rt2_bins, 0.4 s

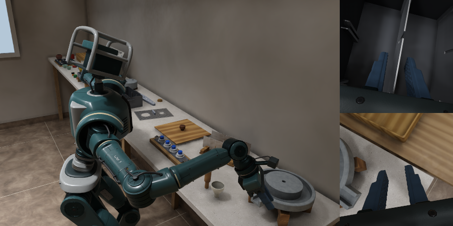R 586 -511 194, 56 -23 -79, -39 -92 -1, 27. L 41 841 58, -25 55 -80, 91 42 0, 27. Base. Camera 168 -1152 777, 13 91 -39, 99 -13 4

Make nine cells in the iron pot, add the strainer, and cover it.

0 128 128 128 128 128 128 193 134 122 163 128 128 121 193 128 128 128
